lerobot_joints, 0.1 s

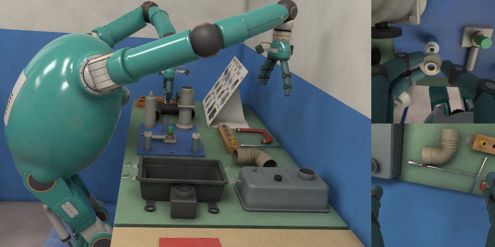R joints 131 70 -89 59 107 -106 -73, 589 -363 302, 0 0 -100, 0 100 0, 126, tips 0 -75 146, 12 74 147, -12 74 147. L joints 138 53 -96 123 -69 71 -12, 362 43 149, 0 0 -100, -26 -97 0, 17, tips 0 17 145, 12 -18 146, -12 -17 146. Torso joints 409. Base. Camera -125 -1424 572, 35 88 -32, 94 -34 7
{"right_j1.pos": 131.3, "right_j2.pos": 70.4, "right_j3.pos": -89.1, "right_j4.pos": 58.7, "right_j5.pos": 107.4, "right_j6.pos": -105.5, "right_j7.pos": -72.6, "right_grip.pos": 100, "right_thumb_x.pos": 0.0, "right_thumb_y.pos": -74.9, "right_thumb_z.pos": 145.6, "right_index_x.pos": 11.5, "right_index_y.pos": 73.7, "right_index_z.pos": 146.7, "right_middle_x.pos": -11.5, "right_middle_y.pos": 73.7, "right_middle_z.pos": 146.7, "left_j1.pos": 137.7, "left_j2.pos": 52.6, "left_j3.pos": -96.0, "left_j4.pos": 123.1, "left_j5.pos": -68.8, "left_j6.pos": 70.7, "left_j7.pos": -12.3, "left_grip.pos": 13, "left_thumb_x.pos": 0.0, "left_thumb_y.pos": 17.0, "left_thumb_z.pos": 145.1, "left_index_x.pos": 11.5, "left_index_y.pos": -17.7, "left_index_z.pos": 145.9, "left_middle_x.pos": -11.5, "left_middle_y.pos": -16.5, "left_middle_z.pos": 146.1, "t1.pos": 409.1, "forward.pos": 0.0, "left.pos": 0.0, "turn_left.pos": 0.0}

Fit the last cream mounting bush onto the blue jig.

{"right_j1.pos": 131.3, "right_j2.pos": 70.5, "right_j3.pos": -89.1, "right_j4.pos": 58.9, "right_j5.pos": 107.4, "right_j6.pos": -105.5, "right_j7.pos": -72.5, "right_grip.pos": 100, "right_thumb_x.pos": 0.0, "right_thumb_y.pos": -74.9, "right_thumb_z.pos": 145.6, "right_index_x.pos": 11.5, "right_index_y.pos": 73.6, "right_index_z.pos": 146.8, "right_middle_x.pos": -11.5, "right_middle_y.pos": 73.6, "right_middle_z.pos": 146.8, "left_j1.pos": 135.9, "left_j2.pos": 51.9, "left_j3.pos": -97.1, "left_j4.pos": 124.6, "left_j5.pos": -71.9, "left_j6.pos": 68.8, "left_j7.pos": -10.3, "left_grip.pos": 2, "left_thumb_x.pos": 0.0, "left_thumb_y.pos": 2.6, "left_thumb_z.pos": 139.7, "left_index_x.pos": 11.5, "left_index_y.pos": -5.7, "left_index_z.pos": 141.8, "left_middle_x.pos": -11.5, "left_middle_y.pos": -5.5, "left_middle_z.pos": 142.5, "t1.pos": 409.1, "forward.pos": 0.0, "left.pos": 0.0, "turn_left.pos": 0.0}
